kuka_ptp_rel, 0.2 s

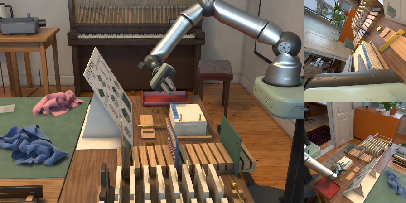R joints 32 63 39 91 37 71 106, 542 148 134, -28 93 -25, 56 -5 -82, 13. Torso joints 526. Base. Camera 689 1434 575, -5 -93 -35, -100 6 1

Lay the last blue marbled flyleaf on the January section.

PTP_REL {A1 -1.91, A2 -0.24, A3 2.20, A4 0.60, A5 0.34, A6 -4.97, A7 -5.92}
